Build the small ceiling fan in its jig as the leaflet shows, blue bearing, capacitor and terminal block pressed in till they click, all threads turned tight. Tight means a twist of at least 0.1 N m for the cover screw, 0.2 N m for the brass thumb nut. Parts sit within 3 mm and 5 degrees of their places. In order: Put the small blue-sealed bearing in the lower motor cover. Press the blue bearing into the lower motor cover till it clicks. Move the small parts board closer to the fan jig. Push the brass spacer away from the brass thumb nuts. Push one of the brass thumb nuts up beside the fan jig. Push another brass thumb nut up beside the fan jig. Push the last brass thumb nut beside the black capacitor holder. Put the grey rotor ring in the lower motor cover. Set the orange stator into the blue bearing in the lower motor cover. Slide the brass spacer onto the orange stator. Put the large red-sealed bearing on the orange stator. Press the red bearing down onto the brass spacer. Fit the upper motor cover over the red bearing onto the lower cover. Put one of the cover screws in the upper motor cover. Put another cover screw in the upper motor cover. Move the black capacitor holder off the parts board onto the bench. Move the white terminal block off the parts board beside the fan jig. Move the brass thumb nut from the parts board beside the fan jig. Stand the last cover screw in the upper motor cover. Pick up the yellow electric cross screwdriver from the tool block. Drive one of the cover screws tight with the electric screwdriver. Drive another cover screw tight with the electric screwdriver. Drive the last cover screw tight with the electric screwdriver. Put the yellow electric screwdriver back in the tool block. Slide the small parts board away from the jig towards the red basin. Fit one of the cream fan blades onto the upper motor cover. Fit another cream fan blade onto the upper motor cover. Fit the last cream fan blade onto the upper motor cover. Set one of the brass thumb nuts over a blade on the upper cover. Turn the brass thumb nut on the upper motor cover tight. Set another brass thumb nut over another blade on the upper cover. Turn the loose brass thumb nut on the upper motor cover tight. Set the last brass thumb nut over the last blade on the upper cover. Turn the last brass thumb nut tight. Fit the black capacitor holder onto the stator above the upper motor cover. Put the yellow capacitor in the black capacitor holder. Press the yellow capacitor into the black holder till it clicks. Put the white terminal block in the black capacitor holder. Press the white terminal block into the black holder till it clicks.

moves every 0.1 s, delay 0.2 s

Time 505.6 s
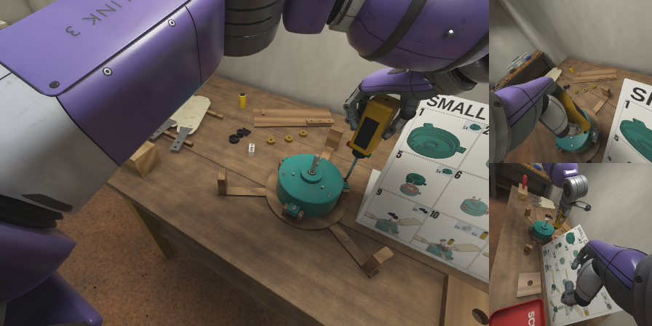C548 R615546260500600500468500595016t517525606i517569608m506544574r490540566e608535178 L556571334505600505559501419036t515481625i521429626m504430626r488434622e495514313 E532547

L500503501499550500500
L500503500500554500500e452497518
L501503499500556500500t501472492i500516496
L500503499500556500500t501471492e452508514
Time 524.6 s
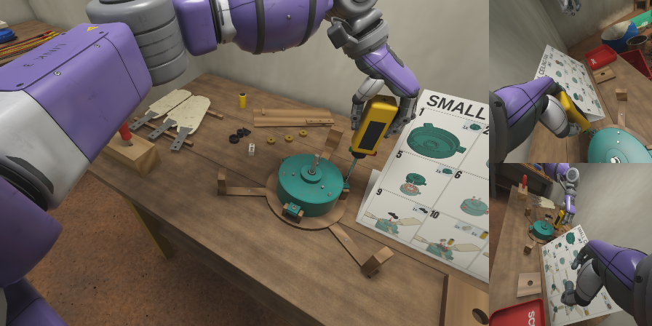C548 R615546260500600500468500595016t517525606i517569608m506544574r490540566e608535178 L556571334498600494411501545036t516480624i520429625m503430625r488434622e469531327 E532547

L499503499500525500500
L499503499500511501500
hold
Lt499471492m501508497
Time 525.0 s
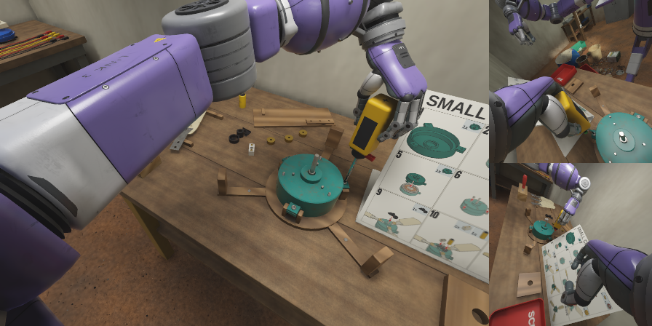C548 R615546260500600500468500595016t517525606i517569608m506544574r490540566e608535178 L556571333496600495449502586036t516480624i520429625m503430625r488434622e489531319 E532547

L500502500
L500499500
L500495500500499500500
L501493500500489500500t500470491i500518495m500509497e482497508
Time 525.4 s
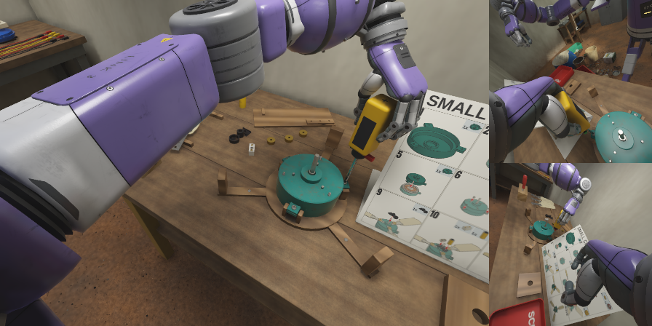C548 R615546260500600500467500595016t517525606i517569608m506544574r490540566e608535178 L556571333495600495450501587036t515480624i521429625m504429625r488434622e490531318 E532547

L501492500500476500500e464497516
L499495501500462500500e446500520
L499498501500451500500e439498518
L500499500500447499500
